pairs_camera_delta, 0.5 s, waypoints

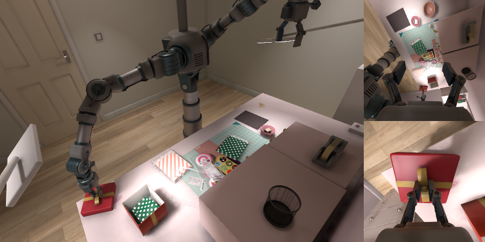R -407 354 876, 8 79 60, 97 -21 15, 17. L 423 -315 729, 9 79 60, 29 56 -78, 85. Base. Camera 817, -9 -80 -60

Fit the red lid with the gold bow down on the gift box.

R: position x=-1 y=-13 z=-10 rotation rx=+0.2 ry=-0.2 rz=+0.1 grip=-16 | L: position x=+0 y=+0 z=+0 rotation rx=+0.1 ry=+0.0 rz=-0.3 | base forward=+0 left=+0 turn_left=+0.0
